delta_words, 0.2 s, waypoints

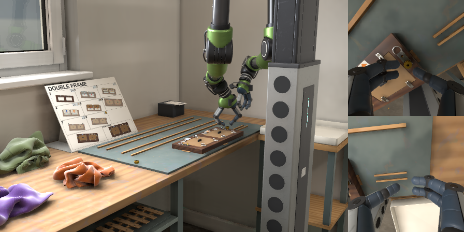R 354 413 2111, 0 100 3, 58 -3 81, 21, tips 0 -20 129, 12 19 130, -12 19 130. L 253 458 1951, 0 100 0, 98 0 18, 24, tips 0 21 129, 12 -20 131, -12 -20 131. Base. Camera 508, 0 21 98, 100 0 0

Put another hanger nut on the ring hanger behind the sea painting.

R left 12 down 6 near 21 tipaway 4 ccw 33 open 1t500499500i500500500m500500500 L left 36 up 10 near 41 ccw 4 open 2t500501500i500499500m500499500 B500500500
